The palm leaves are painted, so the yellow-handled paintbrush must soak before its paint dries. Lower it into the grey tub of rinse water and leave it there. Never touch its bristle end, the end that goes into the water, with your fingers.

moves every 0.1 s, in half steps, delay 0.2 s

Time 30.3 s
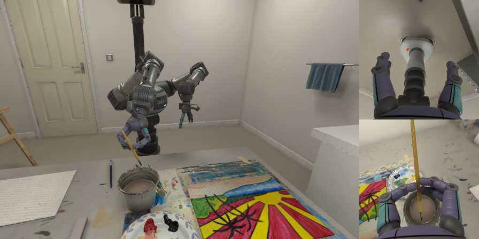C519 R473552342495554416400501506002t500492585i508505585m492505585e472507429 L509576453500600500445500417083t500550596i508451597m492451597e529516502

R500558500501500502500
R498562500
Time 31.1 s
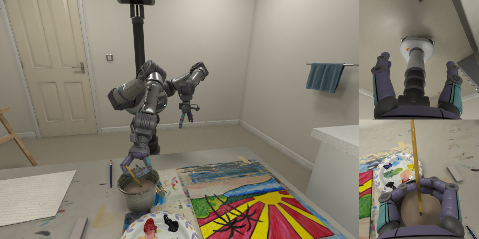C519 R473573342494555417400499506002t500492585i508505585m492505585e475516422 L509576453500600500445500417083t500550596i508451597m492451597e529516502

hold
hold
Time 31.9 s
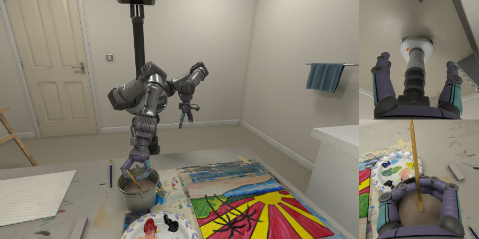C519 R473574342494555417400499506002t500492584i508505585m492505585e475516421 L509576453500600500445500417083t500550596i508451597m492451597e529516502

R500486516t500496500i500505500m500505500
R502472527t500493500i500508500m500508500
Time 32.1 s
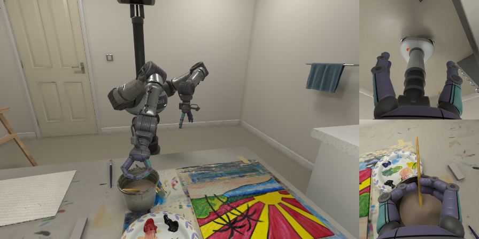C519 R473573343494555416400500506004t500491585i508506585m492506585e475515422 L509576453500600500445500417083t500550596i508451597m492451597e529516502

R502454535t500491500i500510500m500510500
R501440539t500490500i500511500m500511500
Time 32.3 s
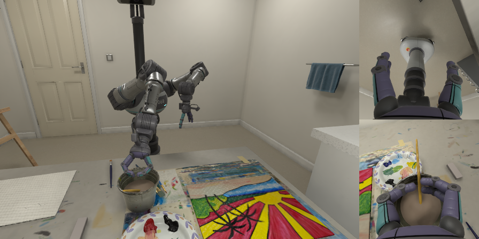C519 R473571345494555417400499506011t500488585i508510585m492510585e475513425 L509576453500600500445500417083t500550596i508451597m492451597e529516502

R503432540t500490500i500511500m500511500
R502436533
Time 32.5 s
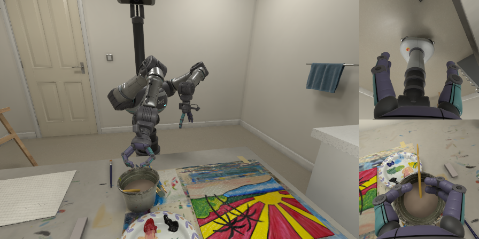C519 R473564350494555417400499506023t500482585i508516585m492516585e475509431 L509576453500600500445500417083t500550596i508451597m492451597e529516502

R500448525
R500462516
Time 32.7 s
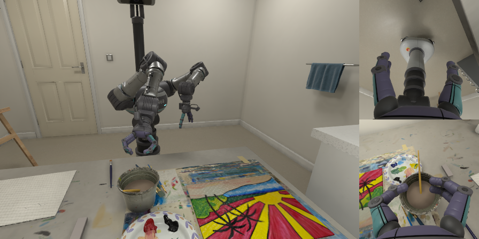C519 R473557354494555416400500506034t500477585i508522585m492522585e474505437 L509576453500600500445500417083t500550596i508451597m492451597e529516502

R502472511
R501486506
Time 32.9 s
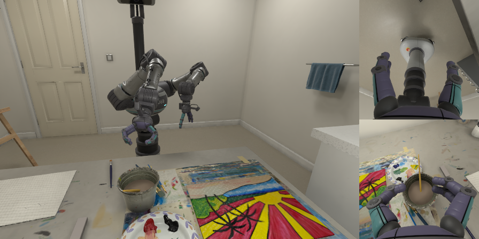C519 R473553356494555416400499506037t500475584i508523585m492523585e474504441 L509576453500600500445500417083t500550596i508451597m492451597e529516502

hold
hold
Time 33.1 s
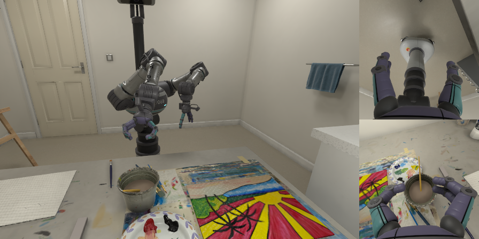C519 R474551356494555416400499506037t500475585i508524585m492524585e474504442 L509576453500600500445500417083t500550596i508451597m492451597e529516502

hold
hold
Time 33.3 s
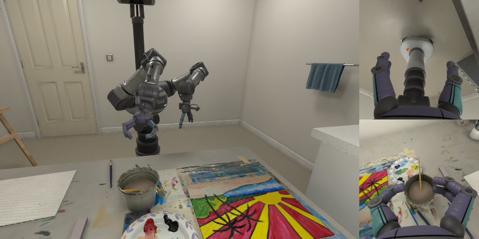C519 R474551356494555417400499506037t500475585i508524585m492524585e474504442 L509576453500600500445500417083t500550596i508451597m492451597e529516502

hold
hold
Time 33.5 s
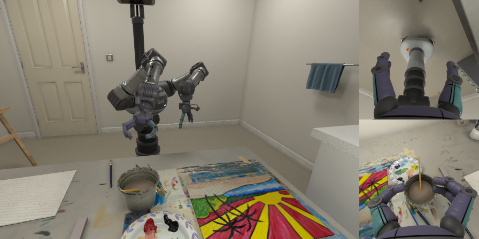C519 R474551356494555417400499506037t500475585i508524585m492524585e474504442 L509576453500600500445500417083t500550596i508451597m492451597e529516502

hold
hold
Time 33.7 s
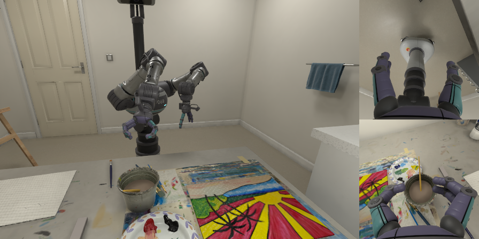C519 R474551356494555417400499506037t500475585i508524585m492524585e474504442 L509576453500600500445500417083t500550596i508451597m492451597e529516502

hold
hold
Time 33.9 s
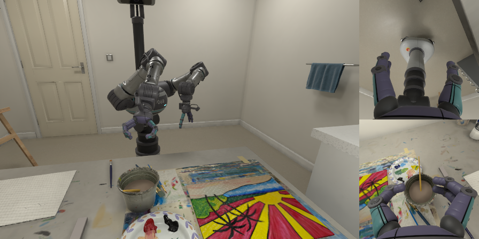C519 R474551356494555417400499506037t500475585i508524585m492524585e474504442 L509576453500600500445500417083t500550596i508451597m492451597e529516502

hold
hold
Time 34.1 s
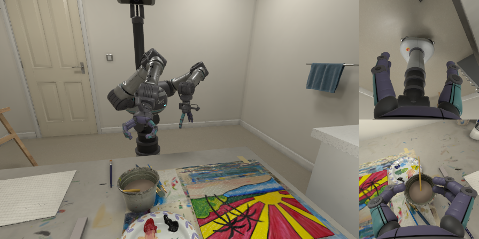C519 R474551356494555417400499506037t500475585i508524585m492524585e474504442 L509576453500600500445500417083t500550596i508451597m492451597e529516502

hold
hold
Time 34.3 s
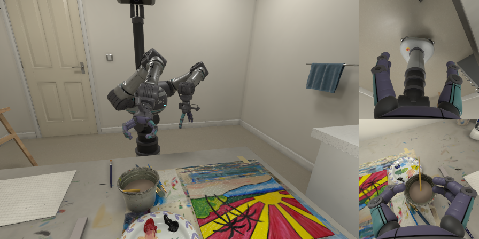C519 R474551356494555417400499506037t500475585i508524585m492524585e474504442 L509576453500600500445500417083t500550596i508451597m492451597e529516502

hold
hold
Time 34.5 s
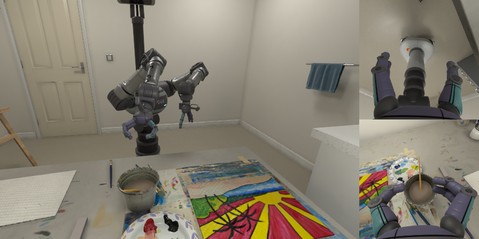C519 R474551356494555417400499506037t500475585i508524585m492524585e474504442 L509576453500600500445500417083t500550596i508451597m492451597e529516502

done
